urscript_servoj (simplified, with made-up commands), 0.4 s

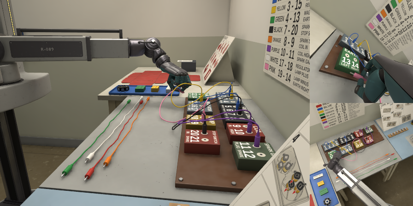R joints -23 88 131 -40 -61 53, 742 181 59, 10 -16 -98, 92 -35 16, 0, tips 18 37 103, 19 58 104, 7 33 73, -8 29 67, -17 31 58. Torso joints 609. Base. Camera 829 -762 314, -19 93 -30, 98 20 -2
servoj([-0.3980, 1.5397, 0.131, -0.6910, -1.0718, 0.9247])
rq_move(255)
set_thumb([0.018, 0.037, 0.103])
set_index([0.019, 0.058, 0.104])
set_middle([0.007, 0.033, 0.073])
set_ring([-0.008, 0.029, 0.067])
set_little([-0.017, 0.031, 0.058])
set_torso([0.609])
set_base([0.000, 0.000, 0.0000])

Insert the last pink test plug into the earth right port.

servoj([-0.4304, 1.5421, 0.166, -0.8408, -1.1431, 0.7451])
set_thumb([0.018, 0.039, 0.102])
set_index([0.020, 0.052, 0.101])
set_middle([0.007, 0.033, 0.072])
set_ring([-0.008, 0.029, 0.064])
set_little([-0.016, 0.031, 0.060])
